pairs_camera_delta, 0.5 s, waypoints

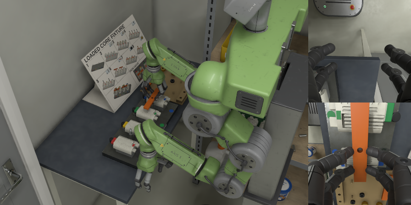R 1 -36 1799, 2 71 70, -92 -27 30, 17, tips 19 -16 146, 18 18 146, -18 17 146, -18 -16 146. L -16 281 1499, 2 72 70, -45 63 -63, 80, tips 19 48 146, 18 -48 146, -18 -48 146, -18 48 147. Base. Camera 1355, -2 -71 -70

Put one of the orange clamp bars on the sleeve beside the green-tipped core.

R: position x=+0 y=+8 z=+8 rotation rx=+0.0 ry=+0.0 rz=+0.1 grip=-15 thumb thumb_x=+0 thumb_y=+24 thumb_z=-12 index index_x=+0 index_y=-34 index_z=-18 middle middle_x=+0 middle_y=-33 middle_z=-18 ring ring_x=+0 ring_y=+32 ring_z=-17 | L: grip=+1 thumb thumb_x=+0 thumb_y=+0 thumb_z=+0 index index_x=+0 index_y=-1 index_z=+0 middle middle_x=+0 middle_y=-1 middle_z=+0 ring ring_x=+0 ring_y=+0 ring_z=+0 | base forward=+0 left=+0 turn_left=+0.0
